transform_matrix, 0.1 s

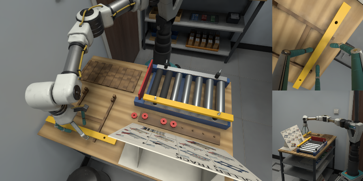R 294 -893 47, 0 0 -100, 50 -86 0, 75, tips 0 -25 200, 46 27 200, -47 27 200. Base. Camera 669 -819 683, -47 33 -82, 65 75 -7
matrix: 0.864 0.503 -0.001 0.294 0.503 -0.864 -0.002 -0.893 -0.002 0.001 -1.000 0.047; gripper: 0.075; thumb: 0.000 -0.025 0.200; index: 0.046 0.027 0.200; middle: -0.047 0.027 0.200
base: 0.000 0.000 0.000

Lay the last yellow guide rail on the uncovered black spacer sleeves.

matrix: 0.864 0.503 0.000 0.294 0.503 -0.864 -0.003 -0.893 -0.001 0.003 -1.000 0.026; middle: -0.046 0.027 0.200
